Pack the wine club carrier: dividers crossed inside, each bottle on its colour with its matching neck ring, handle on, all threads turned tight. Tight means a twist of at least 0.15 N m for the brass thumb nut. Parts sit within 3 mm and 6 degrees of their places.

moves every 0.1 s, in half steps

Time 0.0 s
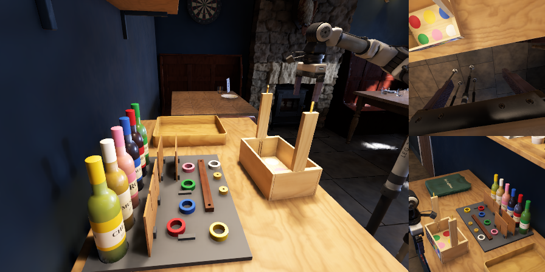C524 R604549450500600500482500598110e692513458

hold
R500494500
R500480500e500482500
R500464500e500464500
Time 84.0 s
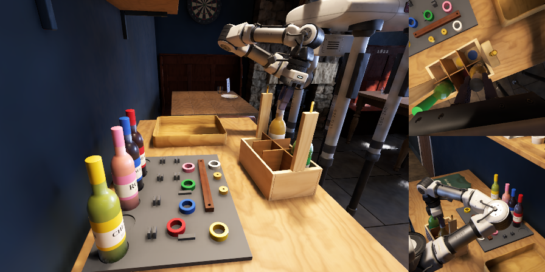C524 R571552422477597501505500600025e531495495

R500512500
R500508500
R501504502
R501504502500500500521
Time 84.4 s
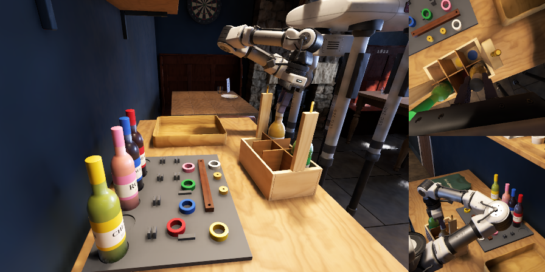C524 R571555422477597501505500600025e531496495

hold
hold
hold
hold
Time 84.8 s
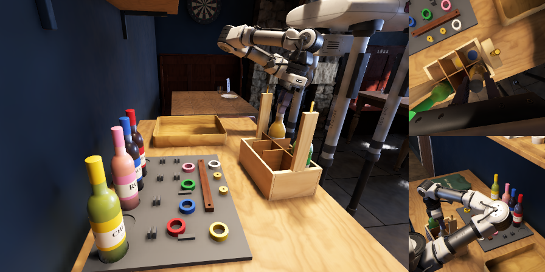C524 R571555422477597501505501600039e531496495

hold
hold
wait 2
R500498500
R500484500
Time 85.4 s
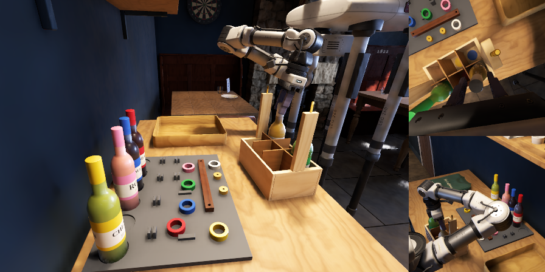C524 R571555422477597501505500600046e531496495

R499466498500500500506e508482506
R500450500
R498438501
R493426505500496500500
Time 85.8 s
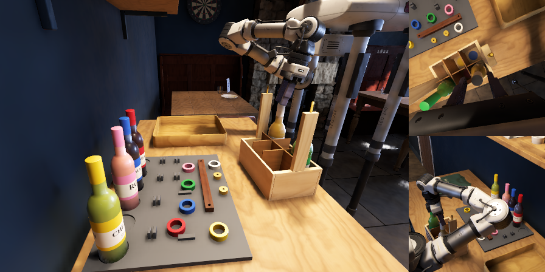C524 R571545422477597501505501600046e533492497

R484416510500492500500
R465414521500486500500
R446420528500482500500
R426436530498480501500
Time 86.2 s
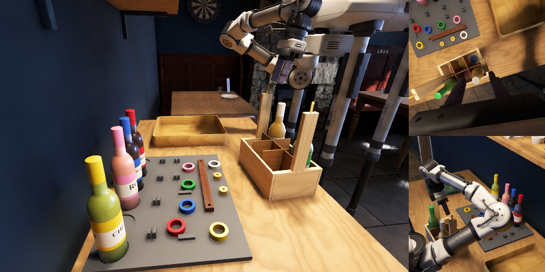C524 R564528426477597498496501600052e533492504

R411452531498480501500e504518566
R403466530499480503500e511512573
R401472531499480503500e518504570
R398478530499480503500e518506562
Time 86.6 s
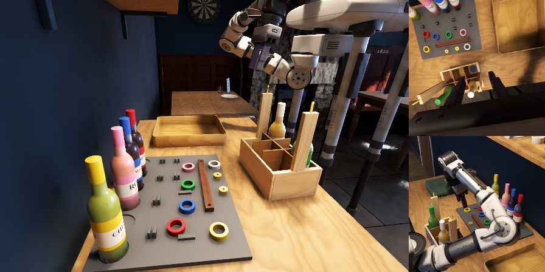C524 R544520433477597493481503598052e535496518

R396482529499478503500e508518546
R397482526498478501500e507516538
R401482525498480501500e513502531
R410482521499482503500e509502520
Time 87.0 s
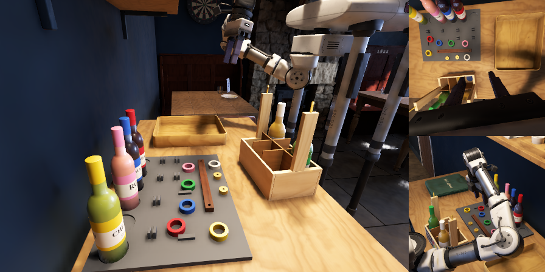C524 R523516438479597488466504594052e537498527

R425484516499484503500e499510509
R446490510501488502500
R466494506500492500500
R484496503
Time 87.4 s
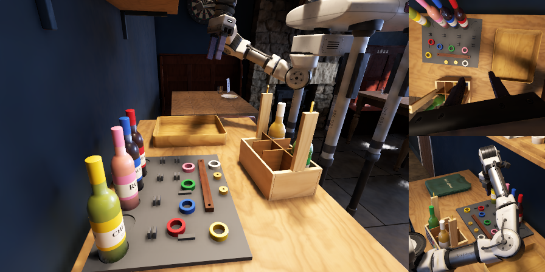C524 R511513441479597486458504590052e537500528

hold
hold
hold
hold
B500503500
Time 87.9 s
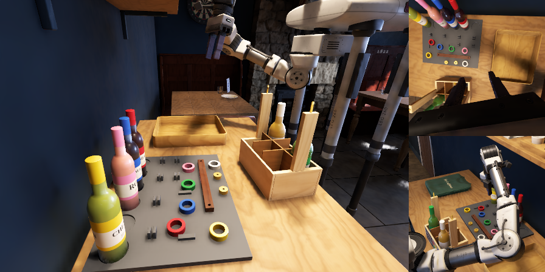C524 R510513441479597486457504590052e537500528

B500508500
B501513500
B501516500
B501520500
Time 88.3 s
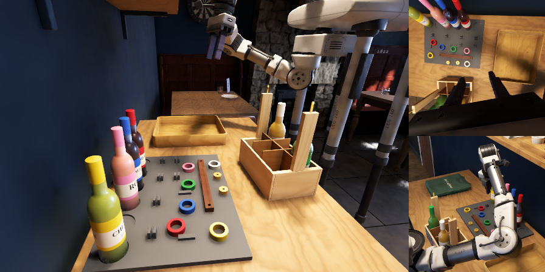C524 R511513436479597486457504590052e537500523

B501524500
B501528500
B501531500
B502533500
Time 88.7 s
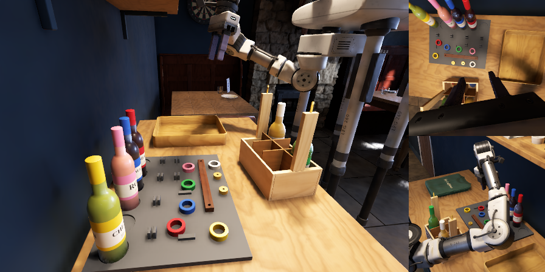C524 R512513425479597486457504590052e539500512

B502536500
B502539500
B502541500
B502543500
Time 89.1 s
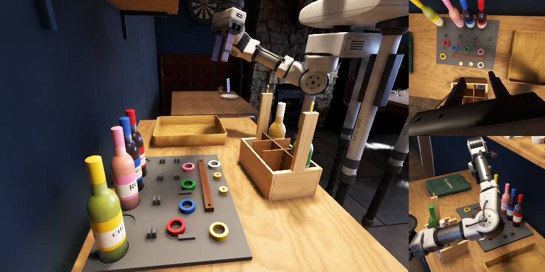C524 R514513409479597486457504590052e541500496

B502544500
B502545499
B502545499
B502546500
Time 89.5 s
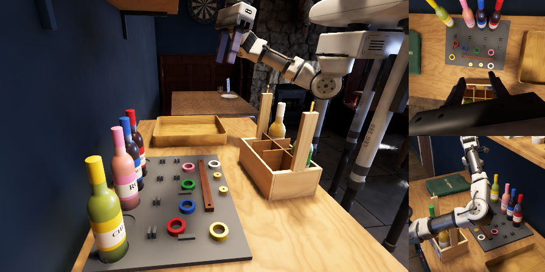C524 R517513391479597486458504590052e543500478

B502546500
B502545500
B502544500
B502543500
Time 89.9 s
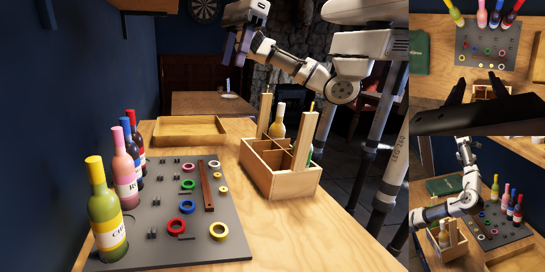C524 R519513372479597486458504590052e546500459

B502541500
B502539500
B502537500
B502534500
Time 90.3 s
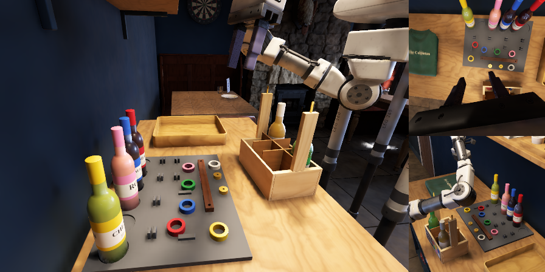C524 R521513356479597486458504590052e548500442

B501531500
B501527500
B501524500
B501520500
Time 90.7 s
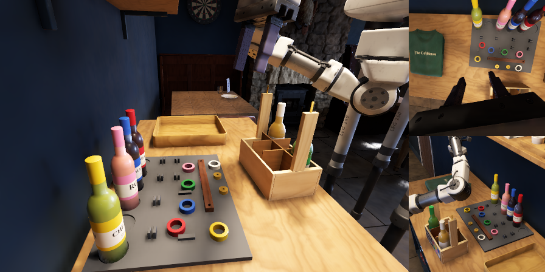C524 R523513344479597486458504590052e550500430

B501516500
B501512500
B500508500
B500504499
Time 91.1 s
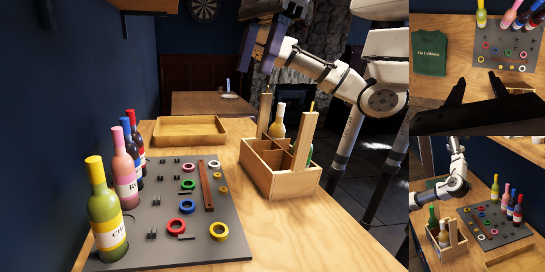C524 R524513338479597486458504590052e550500425

hold
hold
hold
hold
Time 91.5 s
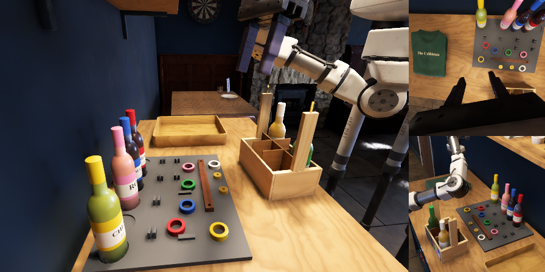C524 R524513339479597486458504591052e551500425

R489512498500498500500
R473524495500494500500
R452540491499490503500
R438552488499488504500
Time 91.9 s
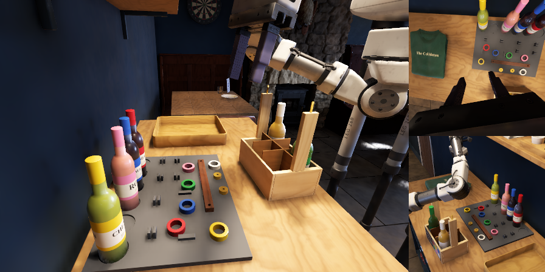C524 R520516338479597485455504589052e549503424

R428562487499486504500
R421564486499484504500e484538491
R418564489498484505500e487536492
R414562492498482507500
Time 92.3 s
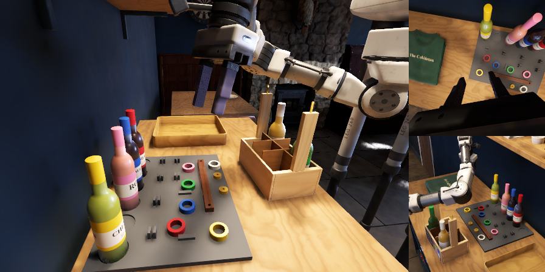C524 R502531335478596482445503583052e545512422

R409556500498482507500
R405548506498482505500
R403538520498480505500e489528487
R403528530498478505500e495516491
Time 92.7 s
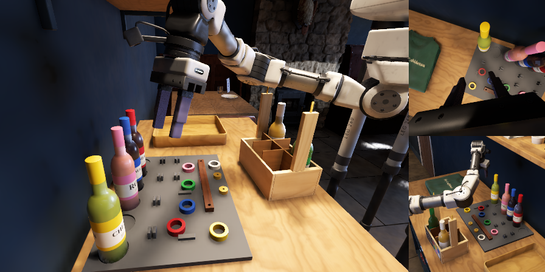C524 R483541336478595477434502575052e542520419

R407518543498478505500
R410508551498478505500
R413502560498478505500
R420500567498478505500
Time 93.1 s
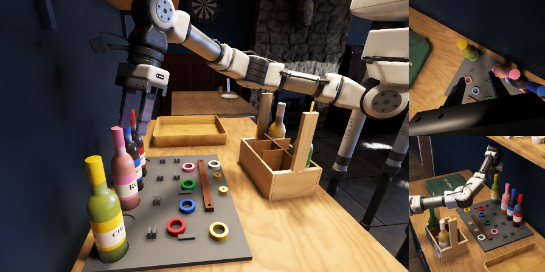C524 R464544346480594472422501563052e541522416

R432500565498480505500
R445500555498484505500
R461498539499490503500
R476498523499494503500
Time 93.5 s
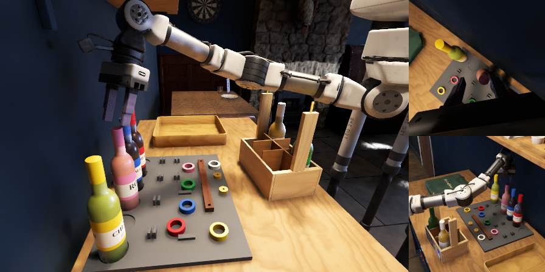C524 R452545358481593468415501553052e540521413

R489498510
R496500506
hold
hold
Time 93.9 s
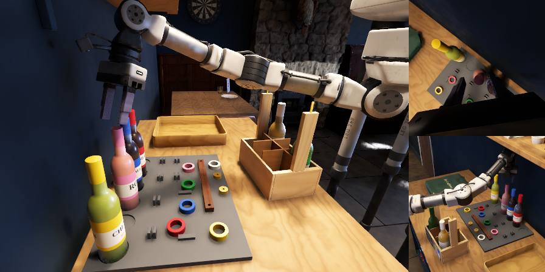C524 R451544359480593468415500552052e540521412

hold
R499514503e500502506
R498530505500498500500e502512512
R499546504e498524513
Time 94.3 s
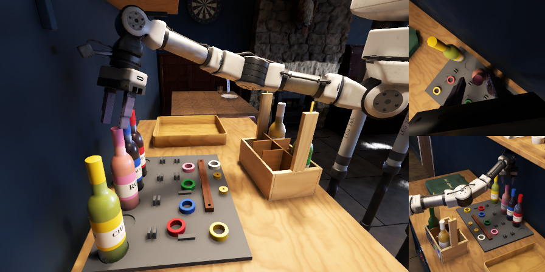C524 R450548360481593468414500551052e540522413

R500552500e498526513
R499544498e502526512
R500528500
R501514502
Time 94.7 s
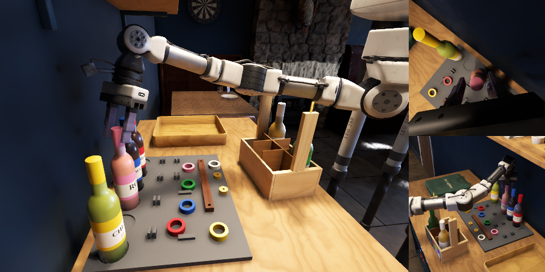C524 R450556359481593468414500551052e540527416

hold
R500500500
R499500498502500499460
R499500498502500499460
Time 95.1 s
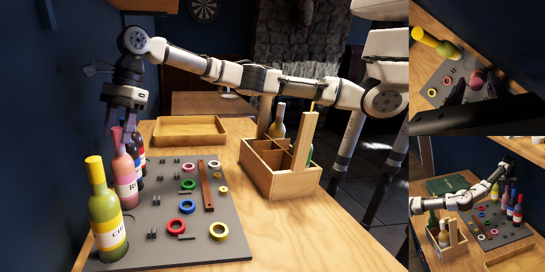C524 R450557359481593468414500551052e540528416

R500500500500500500460
hold
hold
R500500500500500500463
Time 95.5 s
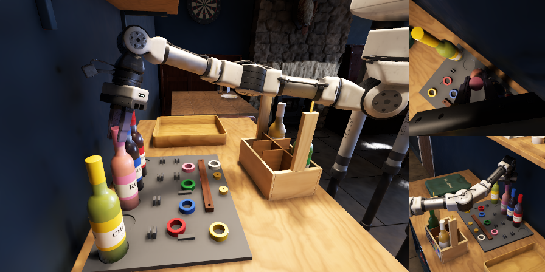C524 R450557360481593468414500551025e540528416

hold
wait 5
R500486500
R501472497
R511460488500494500500
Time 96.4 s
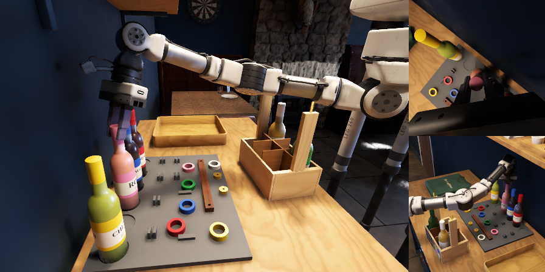C524 R450554359481593468414500551025e540527415

R525458476500488500500
R547454458502478499500
R562454442504470499500e503480497
R578460434506466498500e504484501
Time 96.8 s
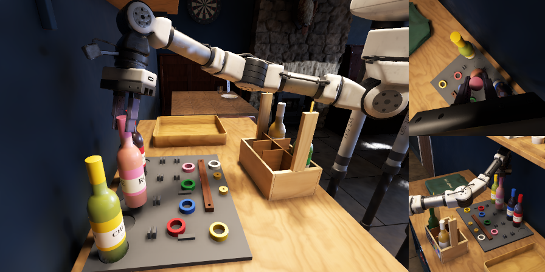C524 R461546350488594468407500536025e540523413

R591472434506464498500e505494507
R599486439506464498500e504508511
R607496447506464498500e503510516
R610500457506462498500e504512518
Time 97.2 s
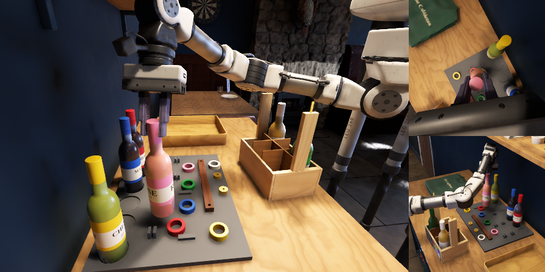C524 R482544337497595470401500510025e540524415

R613494466506462498500e504508518
R614482481506462498500e507494521
R611468495506462500500e515468531
R602450513506462500500e524440538
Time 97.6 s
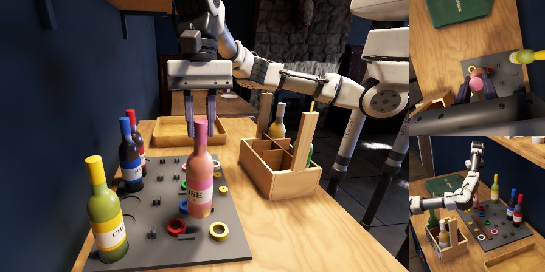C524 R505540334505597474402501483025e542522420

R592434527507462502500e531424540
R577422543507462502500e539416539
R565414551505462502500e537428532
R548414551505466502500e529448522
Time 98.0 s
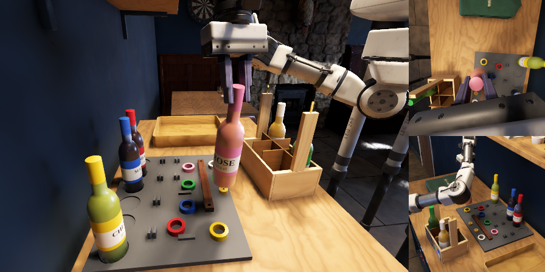C524 R520525343511598481410501457025e549507428

R535424545505470502500e519464512
R520442533503478501500e513476506
R512460523501486502500
R505480513
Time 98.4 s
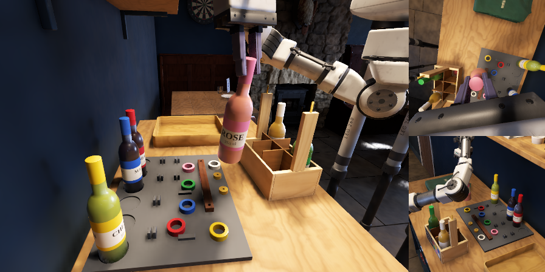C524 R525515349512598484417501445025e552502429

R501490504500498500500
hold
R500496500
R501496502503500501500
